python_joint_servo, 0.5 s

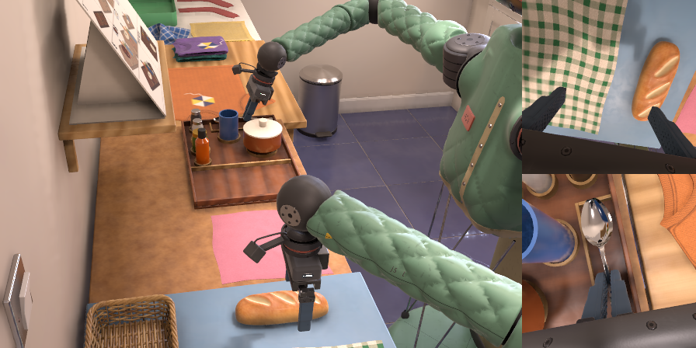R joints 79 84 -87 123 72 -68 39, 647 -488 43, 35 2 -94, 6 -100 0, 7. L joints 89 71 -81 115 93 -97 44, 668 428 162, 0 0 -100, 0 -100 0, 110. Torso joints 577. Base. Camera 850 1158 915, -13 -83 -55, -99 14 2
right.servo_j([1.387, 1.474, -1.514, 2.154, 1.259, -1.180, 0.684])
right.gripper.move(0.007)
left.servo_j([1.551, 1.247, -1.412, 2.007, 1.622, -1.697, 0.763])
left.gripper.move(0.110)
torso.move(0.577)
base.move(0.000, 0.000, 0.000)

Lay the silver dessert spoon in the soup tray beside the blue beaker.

right.servo_j([1.369, 1.470, -1.521, 2.151, 1.241, -1.161, 0.692])
right.gripper.move(0.000)
